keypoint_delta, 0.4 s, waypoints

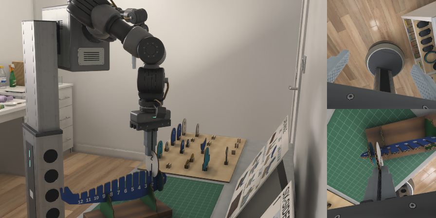R -30 331 1007, 0 100 0, -83 0 -56, 3. L -131 183 2066, 0 100 0, 59 0 -81, 110. Base. Camera 515, 1 20 98, 100 -3 0

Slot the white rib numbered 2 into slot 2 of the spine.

R500543501497500496504500501 L500500500 B500500500
